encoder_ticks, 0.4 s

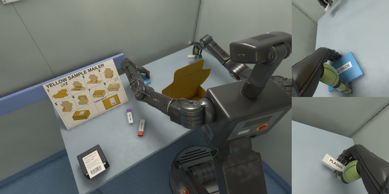R joints 63 6 -32 53 12 -77 35, 706 -154 851, 1 3 -100, 97 -25 0, 22, tips 15 27 124, 22 64 126, 4 65 125, -12 64 121, -27 60 109. L joints 65 28 -35 34 79 -82 -76, 625 300 794, 0 0 -100, -37 93 0, 96, tips 15 10 124, 21 -103 125, 4 -103 125, -13 -103 122, -28 -102 104. Torso joints 340. Base. Camera -314 481 1687, 65 -13 -75, -26 -97 -5
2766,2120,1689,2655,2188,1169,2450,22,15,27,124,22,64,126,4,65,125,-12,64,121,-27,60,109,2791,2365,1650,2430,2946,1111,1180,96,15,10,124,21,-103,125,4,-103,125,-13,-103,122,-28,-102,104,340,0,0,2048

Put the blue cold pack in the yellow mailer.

2767,2120,1689,2653,2188,1169,2450,8,16,54,115,21,48,121,4,58,123,-12,60,120,-27,58,109,2791,2364,1651,2429,2944,1110,1179,70,15,-3,125,21,-88,126,4,-89,125,-13,-91,122,-28,-94,108,340,0,0,2048
